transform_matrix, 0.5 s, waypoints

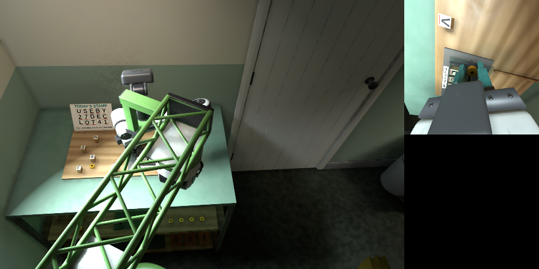R 517 372 87, 0 0 -100, 57 82 0, 29. Base. Camera -98 -224 1266, 57 21 -79, 41 -91 6
matrix: -0.822 0.569 0.002 0.517 0.569 0.822 -0.003 0.372 -0.003 -0.001 -1.000 0.087; gripper: 0.029
base: 0.000 0.000 0.000

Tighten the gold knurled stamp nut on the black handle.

matrix: -1.000 -0.025 0.002 0.516 -0.025 1.000 -0.001 0.367 -0.002 -0.001 -1.000 0.087; gripper: 0.016
